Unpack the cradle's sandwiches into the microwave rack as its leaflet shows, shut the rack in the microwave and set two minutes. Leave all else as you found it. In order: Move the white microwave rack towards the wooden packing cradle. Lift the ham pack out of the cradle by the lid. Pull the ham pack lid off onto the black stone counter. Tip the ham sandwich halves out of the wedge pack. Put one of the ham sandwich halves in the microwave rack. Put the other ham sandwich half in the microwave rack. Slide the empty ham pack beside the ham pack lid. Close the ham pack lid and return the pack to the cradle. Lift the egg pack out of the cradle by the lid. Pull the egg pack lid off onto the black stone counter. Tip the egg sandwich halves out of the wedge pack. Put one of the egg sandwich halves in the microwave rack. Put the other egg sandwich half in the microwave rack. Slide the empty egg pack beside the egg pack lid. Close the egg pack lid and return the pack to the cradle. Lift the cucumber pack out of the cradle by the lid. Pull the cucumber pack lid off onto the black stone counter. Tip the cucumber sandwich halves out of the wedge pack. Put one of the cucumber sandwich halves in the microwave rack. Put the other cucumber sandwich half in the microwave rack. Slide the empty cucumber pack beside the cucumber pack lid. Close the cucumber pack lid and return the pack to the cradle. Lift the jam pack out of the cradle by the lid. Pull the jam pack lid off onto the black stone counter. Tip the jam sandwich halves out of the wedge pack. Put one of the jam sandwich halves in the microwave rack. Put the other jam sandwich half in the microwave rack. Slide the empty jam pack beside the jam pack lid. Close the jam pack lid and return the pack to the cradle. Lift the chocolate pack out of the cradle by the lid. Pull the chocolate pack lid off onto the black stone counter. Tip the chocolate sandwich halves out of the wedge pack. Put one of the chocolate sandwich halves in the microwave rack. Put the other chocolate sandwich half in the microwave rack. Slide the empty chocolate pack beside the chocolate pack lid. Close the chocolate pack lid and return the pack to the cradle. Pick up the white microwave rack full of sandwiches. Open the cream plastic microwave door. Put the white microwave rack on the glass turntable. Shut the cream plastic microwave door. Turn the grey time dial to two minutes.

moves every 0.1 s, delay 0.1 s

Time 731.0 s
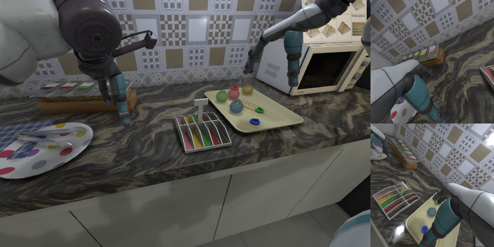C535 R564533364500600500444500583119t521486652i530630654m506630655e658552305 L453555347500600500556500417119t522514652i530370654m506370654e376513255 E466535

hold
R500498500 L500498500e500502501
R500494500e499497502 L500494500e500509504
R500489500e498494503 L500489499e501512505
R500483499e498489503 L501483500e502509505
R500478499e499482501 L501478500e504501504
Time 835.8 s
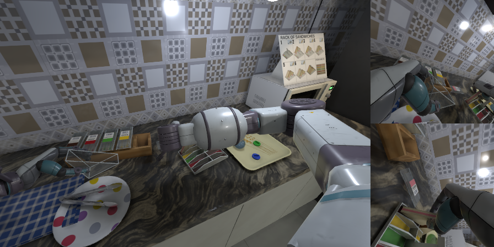C535 R505621397559571540456487589006t522538653i524574655m509555579e598567357 L408610345580550534537504407051t522479653i530407655m506407655e384633199 E466535

R503504502496500506500
R503503502497500506500
R503502502497500506500
R503501501497500506500
R503501501497500505500
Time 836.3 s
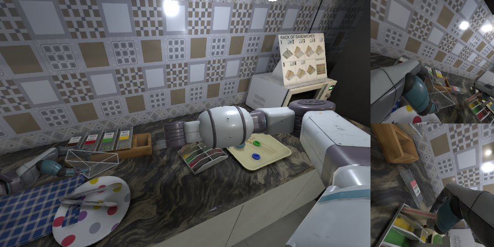C535 R506623398551578536457487589006t522538653i524574655m509555579e603567354 L408610345580550534537504407051t522479653i530407655m506407655e384633199 E466535

R502502501498500503500
R502501501499500502500
R501501501499500502500
hold
hold
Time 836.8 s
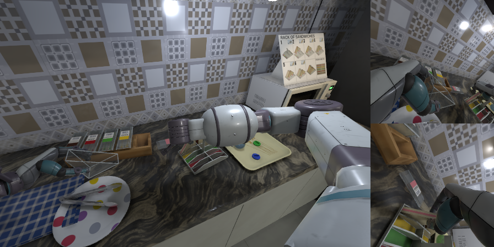C535 R507624398547582533458488590006t522538653i524574655m509555579e607566353 L408610345580550534537504407051t522479653i530407655m506407655e384633199 E466535

hold
Rt500503499i500497499
Rt499500500i500499500
Rt500499500i500501500
Lt505461489
Rt500499500i500501500
Ri500501500
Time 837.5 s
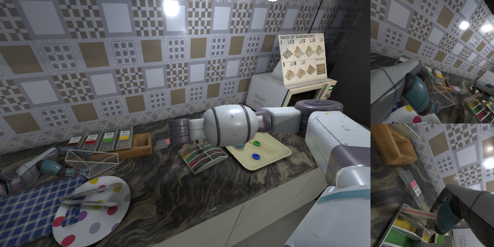C535 R507624398547582533458488590009t521536653i524576655m509555579e607566353 L408610345580550534537504407051t522479653i530407655m506407655e384633199 E466535

Rt500495500i499505500m500500501
Rt500492500i498511499m500498504
Ri499509499m500499509
Rt500497501i499505500m500499507
Rt500501500m500500508
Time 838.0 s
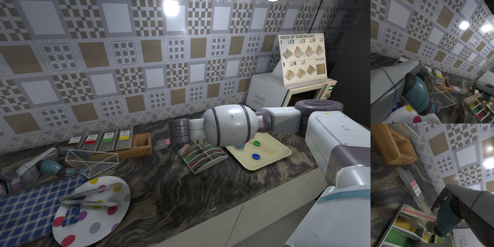C535 R507624398547582533458488590020t521529653i523585654m509554583e607566353 L408610345580550534537504407051t523479653i530407655m506407654e384633199 E466535

Rm500500503
R498495498t500502500i500499500m500500503
R493487495m499501503
R488477493498500503500
R486470492495500507500
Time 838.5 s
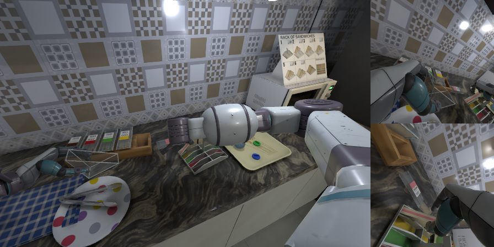C535 R506622397547582533458487590019t521530653i522586655m509554591e606566353 L408610345580550534537504407051t523479653i530407655m506407654e384633199 E466535

R488468493493500510500e503487500
R491475495493500509500e505486500
R495484497495500507500e504492499
R497492499497501504500e504498499
Re501498500
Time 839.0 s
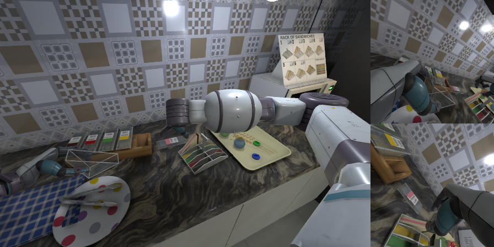C535 R500609394535590526459490591019t521531653i522586655m508554592e607561354 L408610345580550534537504407051t523479653i530407655m506407654e384633199 E466535

R499499500 Lt503461489
hold
hold
hold
Rt500499500i500502500
